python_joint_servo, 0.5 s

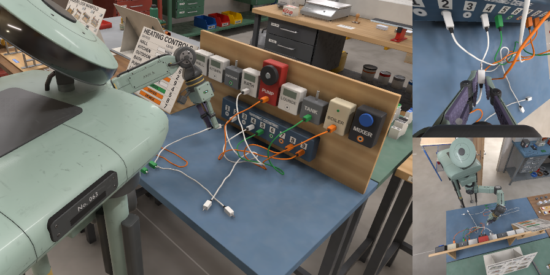R joints -56 95 67 97 -117 -90 -18, 724 -43 959, 3 -47 -88, -50 -77 39, 14. Torso joints 572. Base. Camera -258 -466 1558, 78 35 -52, 44 -90 5
arm.servo_j([-0.974, 1.665, 1.174, 1.693, -2.047, -1.579, -0.308])
arm.gripper.move(0.014)
torso.move(0.572)
base.move(0.000, 0.000, 0.000)

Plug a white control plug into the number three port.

arm.servo_j([-0.857, 1.662, 1.252, 1.550, -1.964, -1.426, -0.470])
arm.gripper.move(0.000)
torso.move(0.571)
